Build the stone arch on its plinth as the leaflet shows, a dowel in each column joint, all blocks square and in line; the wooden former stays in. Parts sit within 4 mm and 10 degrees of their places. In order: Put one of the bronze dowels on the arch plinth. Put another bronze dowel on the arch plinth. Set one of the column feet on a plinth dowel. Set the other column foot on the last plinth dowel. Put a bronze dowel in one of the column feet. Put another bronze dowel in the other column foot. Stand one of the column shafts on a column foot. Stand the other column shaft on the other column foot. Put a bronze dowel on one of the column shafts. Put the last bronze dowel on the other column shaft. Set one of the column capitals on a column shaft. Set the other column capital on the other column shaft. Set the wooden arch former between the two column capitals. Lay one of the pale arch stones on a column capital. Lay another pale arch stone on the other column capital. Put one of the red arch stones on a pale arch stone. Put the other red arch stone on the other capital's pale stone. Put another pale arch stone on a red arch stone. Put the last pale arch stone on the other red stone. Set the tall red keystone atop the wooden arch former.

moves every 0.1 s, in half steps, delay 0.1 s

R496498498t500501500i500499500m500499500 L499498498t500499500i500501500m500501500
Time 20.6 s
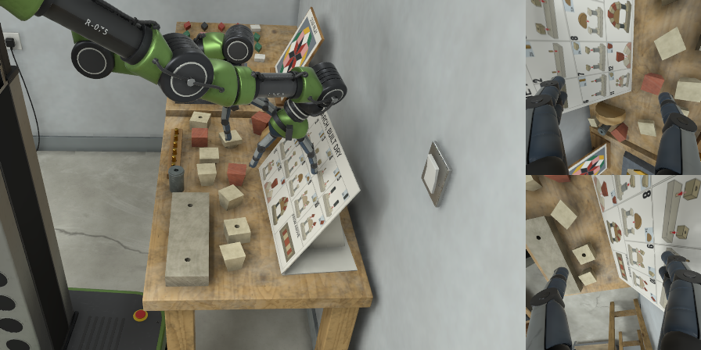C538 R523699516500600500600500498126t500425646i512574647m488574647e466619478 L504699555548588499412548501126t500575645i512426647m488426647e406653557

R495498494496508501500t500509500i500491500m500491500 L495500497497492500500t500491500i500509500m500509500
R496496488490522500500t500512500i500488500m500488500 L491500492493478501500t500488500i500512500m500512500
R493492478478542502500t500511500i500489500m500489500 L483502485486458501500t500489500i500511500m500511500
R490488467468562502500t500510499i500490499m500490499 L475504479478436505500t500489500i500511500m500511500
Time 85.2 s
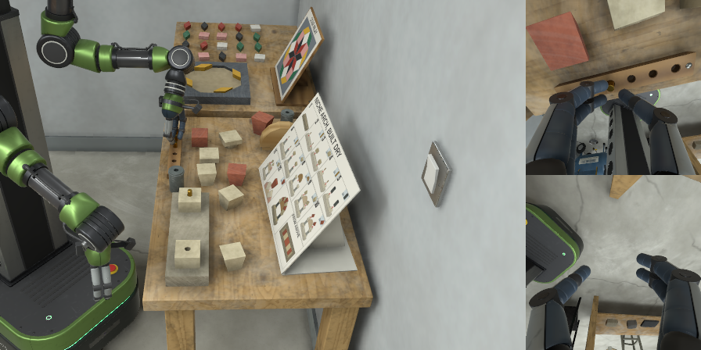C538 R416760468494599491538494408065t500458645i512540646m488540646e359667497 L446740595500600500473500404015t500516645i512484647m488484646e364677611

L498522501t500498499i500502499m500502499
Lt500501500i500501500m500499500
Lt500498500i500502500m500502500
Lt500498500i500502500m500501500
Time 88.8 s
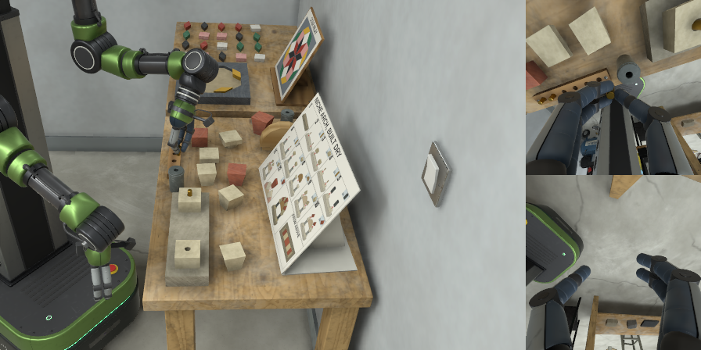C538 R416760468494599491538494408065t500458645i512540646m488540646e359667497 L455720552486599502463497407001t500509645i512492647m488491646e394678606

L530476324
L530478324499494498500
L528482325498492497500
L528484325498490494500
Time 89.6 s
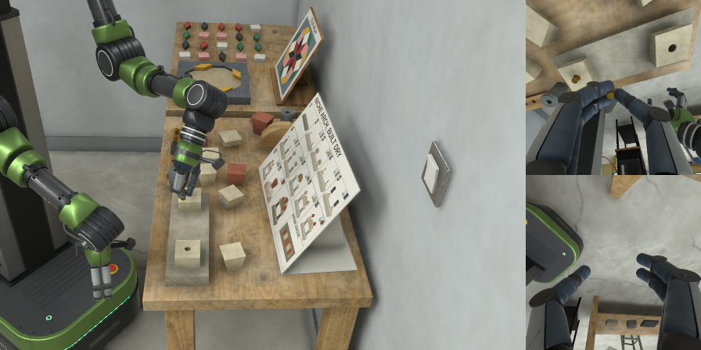C538 R416760468494599491538494408065t500458645i512540646m488540646e359667498 L465716498489599502471498404001t500509645i512492647m488491646e416666577

L522520347497480480500
L516534375498482481500
L513546419498488484500
L507550457
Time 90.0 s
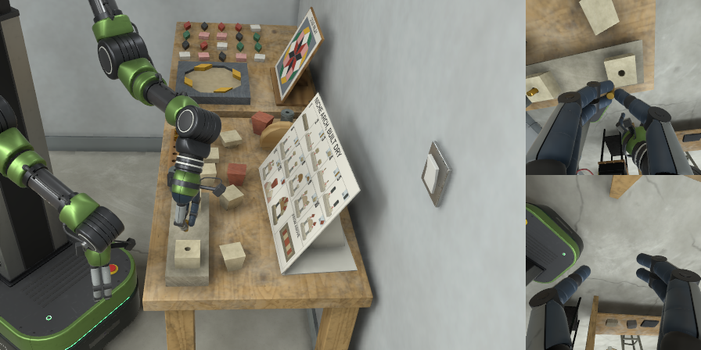C538 R416760468494599491538494408065t500458645i512540646m488540646e359667498 L468720477498600501480500402001t500509645i512492647m488491646e420657563

L503538485498496494500
hold
hold
hold
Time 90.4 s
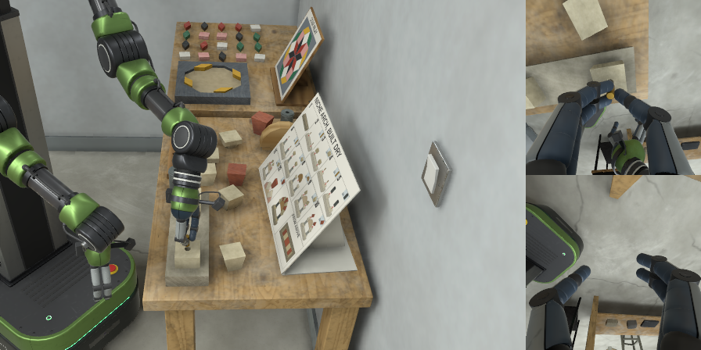C538 R416760468494599491538494408065t500458645i512540646m488540646e359667498 L468725475500600500481500402001t500509645i512492647m488491646e421655561

hold
L500500503
hold
hold
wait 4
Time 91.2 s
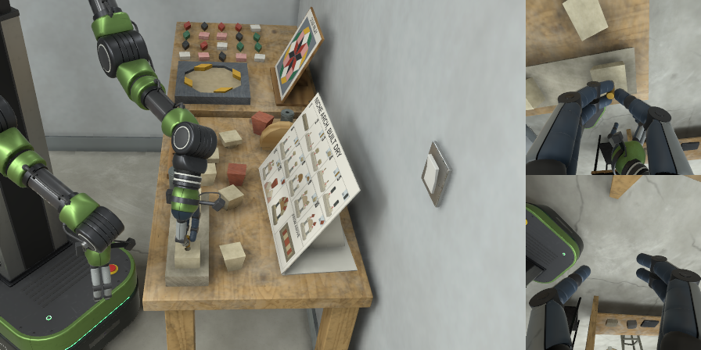C538 R416760468494599491538494408065t500458645i512540646m488540646e359667498 L468725475500600500481500402001t500509645i512492647m488491646e421655561

L498496504
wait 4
L498500501
L500504503
L500506503
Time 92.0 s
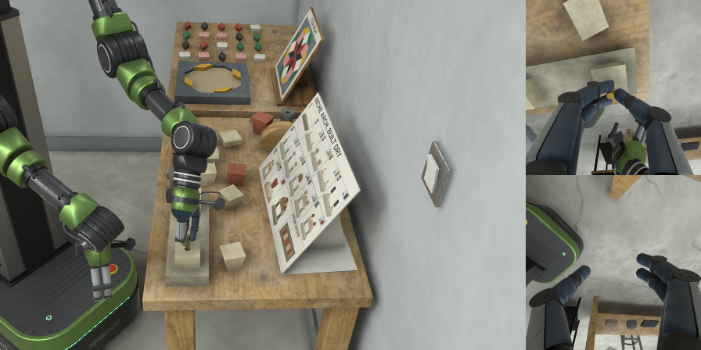C538 R416760468494599491538494408065t500458645i512540646m488540646e359667498 L468725475500600500481500402001t500509645i512492647m488491646e421655561

L498508504
L498510504
L500510503
L500510503
